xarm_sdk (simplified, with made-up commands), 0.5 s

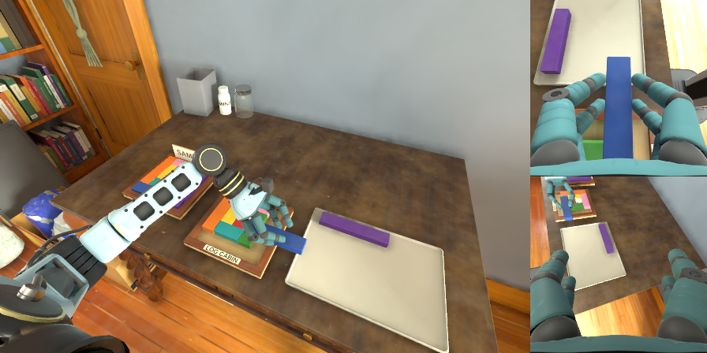R 535 -284 344, 32 73 -60, 94 -30 14, 112, tips 19 -66 131, 19 66 131, -19 66 131, -19 -66 131. L 450 160 101, 2 -72 -69, -100 -2 0, 28, tips 19 22 131, 19 -22 131, -19 -24 131, -19 24 131. Base. Camera 128 36 582, 66 32 -67, 44 -90 0
right.set_servo_cartesian([534.9, -283.9, 344.1, 167.1, -51.7, 82.6])
right.set_gripper_position(850)
right.move_thumb(18.6, -65.9, 131.2)
right.move_index(18.6, 65.7, 131.2)
right.move_middle(-18.6, 65.7, 131.2)
right.move_ring(-18.6, -65.7, 131.2)
left.set_servo_cartesian([450.0, 160.1, 101.4, -179.8, -46.3, -88.8])
left.set_gripper_position(215)
left.move_thumb(18.6, 22.2, 131.1)
left.move_index(18.6, -22.3, 131.3)
left.move_middle(-18.6, -24.0, 131.4)
left.move_ring(-18.6, 23.8, 131.5)
base.move(0.0, 0.0, 0.0)

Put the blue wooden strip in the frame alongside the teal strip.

right.set_servo_cartesian([534.8, -283.5, 344.2, 167.0, -51.7, 82.6])
left.set_servo_cartesian([408.4, 281.6, 86.4, -180.2, -46.2, -88.9])
left.set_gripper_position(217)
left.move_thumb(18.6, 22.7, 131.2)
left.move_index(18.6, -22.6, 131.4)
left.move_middle(-18.6, -16.0, 129.4)
left.move_ring(-18.6, 15.8, 129.5)
